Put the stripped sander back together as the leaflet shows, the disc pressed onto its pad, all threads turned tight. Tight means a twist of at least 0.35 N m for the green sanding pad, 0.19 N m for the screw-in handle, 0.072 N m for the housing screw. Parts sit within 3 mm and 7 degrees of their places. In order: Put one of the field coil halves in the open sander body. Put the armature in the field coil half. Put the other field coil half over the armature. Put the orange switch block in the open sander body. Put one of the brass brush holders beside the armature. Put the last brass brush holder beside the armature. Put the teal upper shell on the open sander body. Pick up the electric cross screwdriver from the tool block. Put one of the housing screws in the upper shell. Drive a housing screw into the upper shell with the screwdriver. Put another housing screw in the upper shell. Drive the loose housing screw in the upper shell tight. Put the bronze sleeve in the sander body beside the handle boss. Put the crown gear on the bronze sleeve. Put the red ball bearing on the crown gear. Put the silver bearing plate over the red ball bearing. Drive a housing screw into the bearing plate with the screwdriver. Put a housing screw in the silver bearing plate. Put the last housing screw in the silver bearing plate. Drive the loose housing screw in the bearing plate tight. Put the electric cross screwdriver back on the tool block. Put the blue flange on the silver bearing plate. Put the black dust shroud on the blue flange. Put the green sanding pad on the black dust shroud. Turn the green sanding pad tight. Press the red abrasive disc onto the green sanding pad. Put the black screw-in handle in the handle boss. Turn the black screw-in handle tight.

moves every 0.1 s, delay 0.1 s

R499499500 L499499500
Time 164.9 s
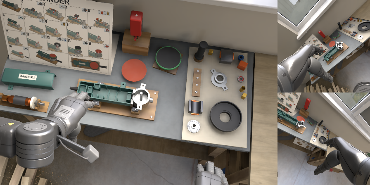C569 R540705263500600500531500595096t515488623i521606624m504606625r487607622l472604602e556672166 L466695303500600500469500405096t515512623i521394624m504394625r487393622l472396602e383666294

B503498501
B511491505
B521483511
B532475516
B540469520
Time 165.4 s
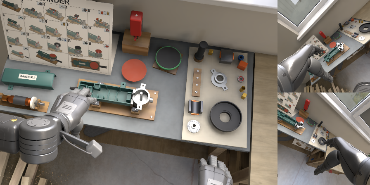C569 R545704270500600500528500596096t515488623i521606624m504606625r487607622l472604602e565672175 L471695308500600500472501404096t515512623i521394624m504394625r487393622l472396602e389666298

B547464523
B550461524
B550461524
B547463523
B543467522
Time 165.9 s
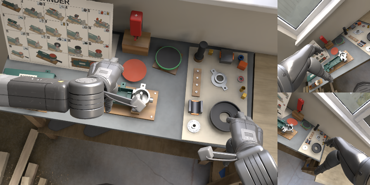C569 R565705297499600500521500598096t515488623i521606624m504606625r487607622l472604602e588672199 L488696329500600500479500402096t515512623i521394624m504394625r487393622l472396602e403666310

B536472518
B528479514
B517487508
B507495503
hold
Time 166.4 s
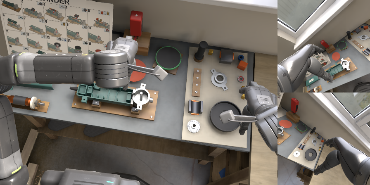C569 R575705316499600499516501599096t515488623i521606624m504606625r487607622l472604602e605672221 L497696344500600500485500401096t515512623i521394624m504394625r487393622l472396602e414666320

hold
hold
hold
hold
hold
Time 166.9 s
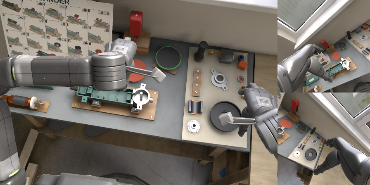C569 R575705314500600500516500599096t515488623i521606624m504606625r487607622l472604602e605672221 L496695342500600500484500401096t515512623i521394624m504394625r487393622l472396602e415666321

hold
hold
hold
hold
hold
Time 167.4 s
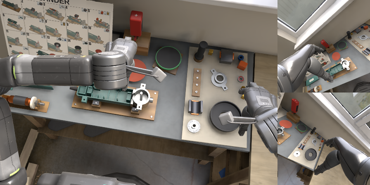C569 R575705314500600500516500599096t515488623i521606624m504606625r487607622l472604602e606672221 L496695342500600500484500401096t515512623i521394624m504394625r487393622l472396602e415666321

Ri501500500r500489501l500498501
Ri502500500m501500500r500458494l502476507
Rm502500500r502436467l506446496
Ri502500500m502500500r503448447l507438468
Rr502475456l504461454
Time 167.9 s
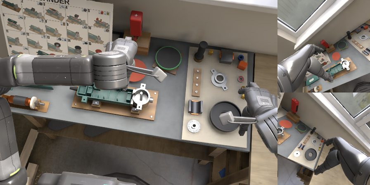C569 R575705315500600500516500599096t515488623i523605624m505606625r488551604l476564606e606672221 L496695343500600500484500401096t515512623i521394624m504394625r487393622l472396602e415666321

Rl502488462
Rl500500484
Rr500501495l501500495
hold
R497499500500501502500
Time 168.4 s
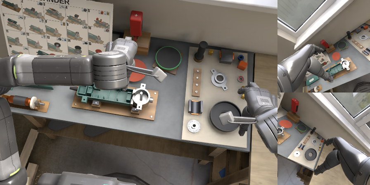C569 R575705315500600500516500599096t515488623i524605624m506606625r490539568l479538561e606672221 L496695343500600500484500401096t515512623i521394624m504394625r487393622l472396602e415666321

R494500499500502505500l500501499
R491501499500502509500e502505497
R489501498500503513500e502506496
R486501498500505517500e503508495
R482500498499506521500e503508496
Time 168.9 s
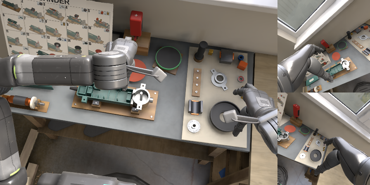C569 R571705314484599500520503598096t515488623i524605624m506606625r490540566l479539560e606674220 L496695343500600500484500401096t515512623i521394624m504394625r487393622l472396602e415666321

R480498498498507525500e503509495
R478495498498509528500e504512494
R476492499497510531500e505515495
R474488499496510535500e505516495
R475483500494511539500e505517496
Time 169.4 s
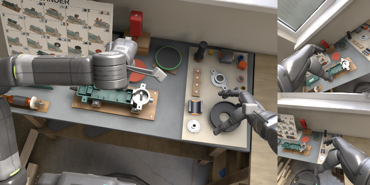C569 R556702313434575503529522593096t515488623i524605624m506606625r490540566l479539560e608681217 L496695343500600500484500401096t515512623i521394624m504394625r487393622l472396602e415666321

R476477502492512542500e506518496
R480473503490512545500e506520498
R484469505487511548500e506521499
R490466507485511549500e505520501
R496463509482510551500
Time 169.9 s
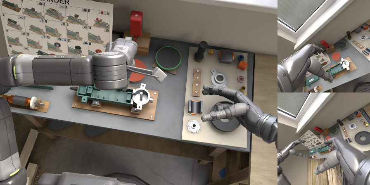C569 R546687315401512512516557581096t515488623i524605624m506606625r490540566l479539560e611688216 L496695342500600500484500401096t515512623i521394624m504394625r487393622l472396602e415666321

R502462511479509553500
R509466514477507554500
R515469517475506554500
R521473519474506553500e503515503
R527479519474507551500e501511501
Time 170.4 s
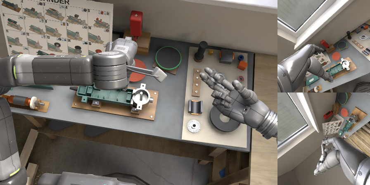C569 R552666323434436539458574552096t515488623i524605624m506606625r490540566l479539560e613698218 L496695343500600500484500401096t515512623i521394624m504394625r487393622l472396602e415666321

R531486518474508550500e500507496
R535495517473510547500e499504492
R538504514474511545500
R539515512474512543500
R534525513473511540500
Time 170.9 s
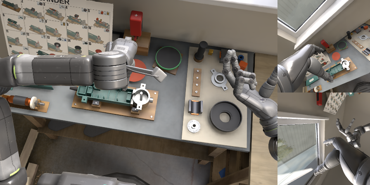C569 R574664334506437577414536536096t515488623i524605624m506606625r490540566l479539560e613702216 L496695343500600500484500401096t515512623i521394624m504394625r487393622l472396602e415666321

R525534517472509538500
R511541520472505536500e504509515
R497546523471500534500
R483549524470496532500
R472550523470493530500
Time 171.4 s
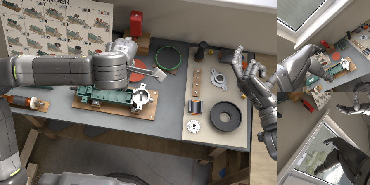C569 R583687345536500593407494536096t515488623i524605624m506606625r490540566l479539560e614705220 L496695342500600500485500401096t515512623i521394624m504394625r487393622l472396602e415666321

R462550519469491529500e504514540
R455549513468489527500e500515542
R451546505467488524500
R453547497464487521500
R461541491465489516500
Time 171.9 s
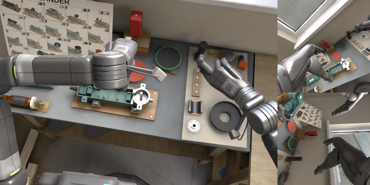C569 R560717351504565576410469531096t515488623i524605624m506606625r490540566l479539560e615713241 L496696343500600500485500401096t515512623i521394624m504394625r487393622l472396602e415666321

R473535487468492510500
R484530485472495504500
R494526485475497500500
R501522486478499497500
R505519487481501496500
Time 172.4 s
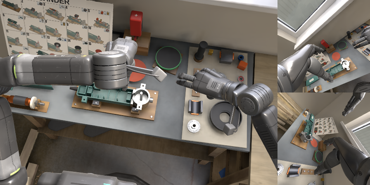C569 R550736343488594532410476537096t515488623i524605624m506606625r490540566l479539560e612718255 L496695343500600500485500401096t515512623i521394624m504394625r487393622l472396602e415666321

R507515489484502495500
R507512490486501495500
R507509491488501495500
R506507492490502496500
R505504494493502497500
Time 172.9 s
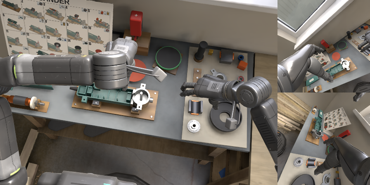C569 R555744336498600504410496544096t515488623i524605624m506606625r490540566l479539560e611718260 L496695343500600500484500401096t515512623i521394624m504394625r487393622l472396602e415666321

R503502496496501497500
R501501497498500498500
hold
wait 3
R498498499
R497497499
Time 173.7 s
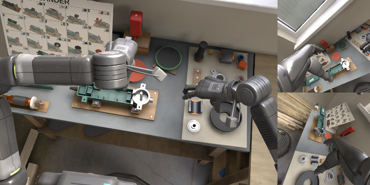C569 R556745335500600500411500545096t515488623i524605624m506606625r490540566l479539560e611718260 L496695343500600500484500401096t515512623i521394624m504394625r487393622l472396602e415666321

hold
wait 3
Lr500504501
Li501500500m501500500r500524499l501512505
Li502500500m502500500r501558481l504543504
Lr502560455l507563481
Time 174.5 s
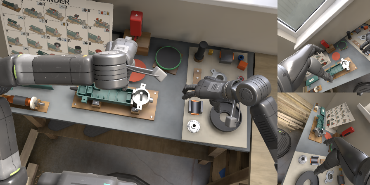C569 R555745335500600500411500545096t515488623i524605624m506606625r490540566l479539560e611718260 L496695343500600500484500401096t515512623i522394624m504394625r487409622l472403606e415666321

Li502500500r503539449l506551456
Ll503523456
Lr501501488
Lr500500497l500499494
Rt501501500i500501500 Lr500499496l500499497
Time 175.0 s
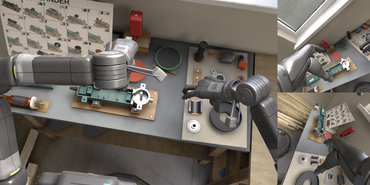C569 R555745335500600500411500545096t515488623i524605624m506606625r490540566l479539560e611718260 L496695343500600500484500401096t515512623i524395624m506394625r490460570l479462562e415666321

Rt524515503i500509496m500505499r500500502
Rt552545494i501522488m500517497r500501520l500498508 Lr500500498
Rt558574475i502529481m499530490r496532550l495512534
Rt530589456i503531476m498537481r492585542l485551543
Rt492577456i502520482m498529481r493602509l481577521
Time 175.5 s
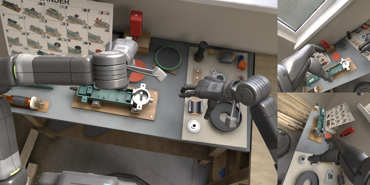C569 R555745335500600500411500545073t574541611i525628612m506630620r488551605l479542582e611718260 L496695343500600500484500401096t515512623i524395624m506394625r490460566l478461560e415666321

Rt478547471m499515488l484568495
Rt485518489i500501498m500503496r501521488l493531488
Rt495500503i501494507m500486511r501498501l499508494
Rt495491512i502485514m500434521r502461519l501490507
Rt486484517i503480516m501397490r505415502l510449511
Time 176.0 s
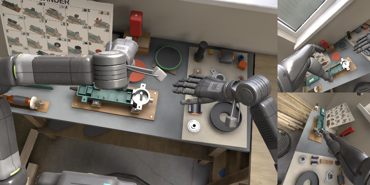C569 R555745335500600500411500545028t560601575i527641600m504648607r483637605l459615592e611718260 L496695343500600500484500401096t515512623i524395624m506394625r490460566l478461560e415666321

Rt477480515i502480513m501410452r507406460l518423483
Rt479487508m501454441r505438442l516437456
Rt488492504i500490505r502482453l512472456
Rt494498500i499492504r500500482l504497478
Rt499497501m500500496r500501493l501500494
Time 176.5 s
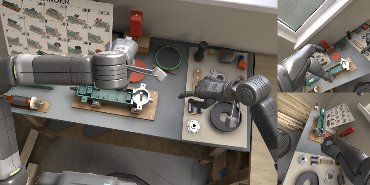C569 R555745335500600500411500545000t534581595i530616618m505540568r490536566l478536563e611718260 L496695343500600500484500401096t515512623i524395624m506394625r490460566l478461560e415666321

R501501499t499498500r500500498 L496501499t500496501i500507501m500504500
R508507499499500499500t500498500r500501498l500500498 L488506500t500491501i500512501m500509500
R517515500498499497500l500500498 L478512501499500500500t500489501i500514501m500512500
R526525501498499496500 L467519502498500500500t500487500i500512500m500512500
R533531501498499495500 L459524502498500500500t500488500i500511500m500512500
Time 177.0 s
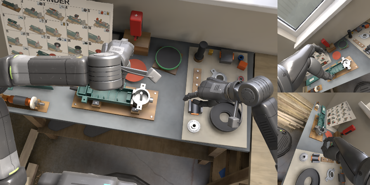C569 R561749335502600499410503544000t533578594i529610621m505540564r490538559l478536556e611719259 L490699343500600499484499401081t515502624i524408626m506404625r490460566l478461560e406670321

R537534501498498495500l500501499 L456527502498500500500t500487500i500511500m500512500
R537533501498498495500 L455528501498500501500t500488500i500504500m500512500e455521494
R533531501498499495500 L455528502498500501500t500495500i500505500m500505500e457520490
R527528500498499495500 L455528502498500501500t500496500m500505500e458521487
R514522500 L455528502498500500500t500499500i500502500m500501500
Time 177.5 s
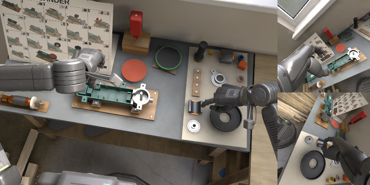C569 R578766336510599495410511542000t533578594i529610621m505540564r490538558l478537555e611721256 L470713344499600496484496401053t515487624i524419626m506419625r490460566l478461560e388679319

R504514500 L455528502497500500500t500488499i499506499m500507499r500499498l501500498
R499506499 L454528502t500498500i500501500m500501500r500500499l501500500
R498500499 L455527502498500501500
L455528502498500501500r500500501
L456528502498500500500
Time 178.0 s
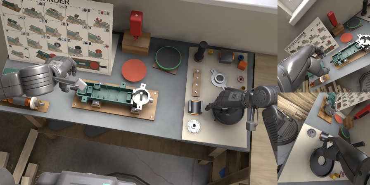C569 R582773336512599494410514541000t533578594i529610621m505540564r490538558l478537555e611723256 L446728345499600492484492402044t515482624i524423625m506423625r490460566l479461560e366693308

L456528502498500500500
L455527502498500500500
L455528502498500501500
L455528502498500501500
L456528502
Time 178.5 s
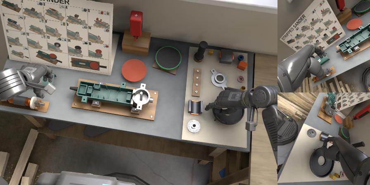C569 R582773336513599494410514541000t533578594i529610621m505540564r490538558l478537555e611723256 L423743347498599488484488402047t515484624i524422626m506422625r490460566l479461560e351704290

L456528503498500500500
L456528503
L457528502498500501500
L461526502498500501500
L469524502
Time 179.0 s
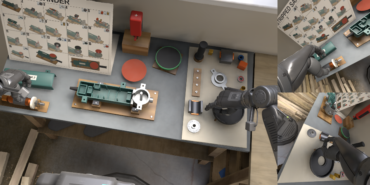C569 R582772336513599494410514541000t533578594i529610621m505540564r490538558l478537555e611723256 L400759348498599484484484403047t515484624i524422626m506422625r490460566l479461560e344709273

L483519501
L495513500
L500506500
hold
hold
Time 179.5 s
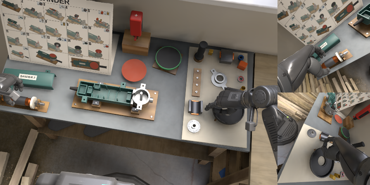C569 R582772336513599494410514541000t533578594i529610621m505540564r490538558l478537555e611723256 L391768348497599483484483403047t515484624i524422626m506422625r490460566l479461560e343709269

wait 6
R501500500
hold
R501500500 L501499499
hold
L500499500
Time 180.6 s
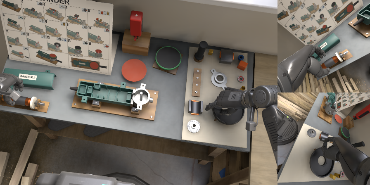C569 R582773336513599494410514541000t533578594i529610621m505540564r490538558l478537555e611723256 L391768348497599483484483403047t515484624i524422626m506422625r490460566l479461560e343709269

hold
R500504500 L500499500
R501511500
R501516500
R501517500
R498513501
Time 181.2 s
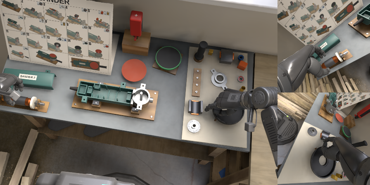C569 R583777336513599494410514541000t533578594i529610621m505540564r490538558l478537555e611725256 L391768348497599483484483403047t515484624i524422626m506422625r490460566l479461560e343709269

R494507503
R491502504
R489499504
R489499504
R490499504
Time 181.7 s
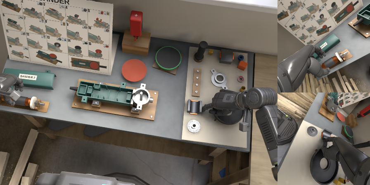C569 R579781338513599494410514541000t533578594i529609622m505540564r490538558l478537555e609727259 L391768348497599483484483403047t515484624i524422626m506422625r490460566l479461560e343709269

R493492503
R497483501i500501499
R501479499
R502482498
R501489499
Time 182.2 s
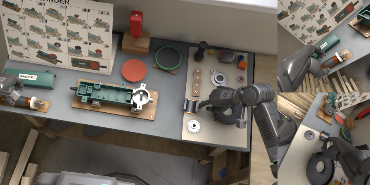C569 R577775339513599494410514541000t533578594i529610621m505540564r490538558l478537555e609726260 L391768348497599483484483403047t515484624i524422626m506422625r490460566l479461560e343709269

hold
R501498500
Ri500500501
hold
hold
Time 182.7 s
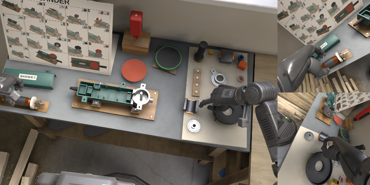C569 R577773339513599494410514541000t533578594i529610621m505540564r490538558l478537555e610725260 L391768348497599483484483403047t515484624i524422626m506422625r490460566l479461560e343709269

hold
Rt500500501
Rt500490511i499499500m500499506
Rt496467526i497498501m500504531r500500502
Rt489432530i496497502m500527553l501500501
Rt486423518i496497502m501559552r500501505l501500502
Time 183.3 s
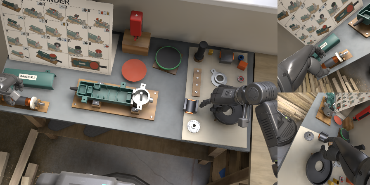C569 R577773339513599494410514541013t529548619i526609623m505543595r490538560l478537555e610725260 L391768348497599483484483403047t515484624i524422626m506422625r490460566l479461560e343709269

Rt486441504m501557530l501501504
Rt491468496m501542508
Rm501519500r500500502
Rr500500502l500501501
Rm500503500r500501501l500501501
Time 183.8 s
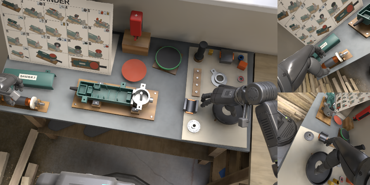C569 R577773339513599494410514541096t515488623i524606624m506605625r490539564l479538559e610725260 L391768348497599483484483403047t515484624i524422626m506422625r490460566l479461560e343709269

Rr500501501
Rr500501501
hold
R499497500t500504501i500492501m500496500
R497490500500499500500t500509501i500486501m500490500
R492486502501498501500t500511501i500485501m500488500
R480489505501494504500t500513500i500489500m500488500
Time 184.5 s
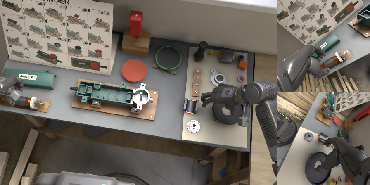C569 R576770339513599495409514540089t515494624i523595625m506600625r490540566l479539560e610724260 L391768348497599483484483403047t515484624i524422626m506422625r490460566l479461560e343709269

R467495508501491506500t500511500m500489500
R460498510502489506500t500509501i500495500m500496500l500500499
R460501510502489506500t500503500i500499500l501500500e490507519
R465503509502491506500t500501500m500498500e490506518
R474506506502493505500
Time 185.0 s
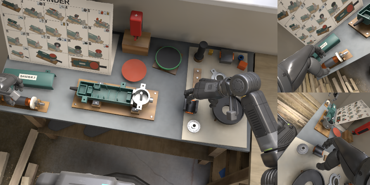C569 R556769344502600499403502523066t515507624i523586625m506589625r490540566l479539560e604728270 L391768348497599483484483403047t515484624i524422626m506422625r490460566l479461560e343709269

R487508502
R497508500
R501505500
hold
hold
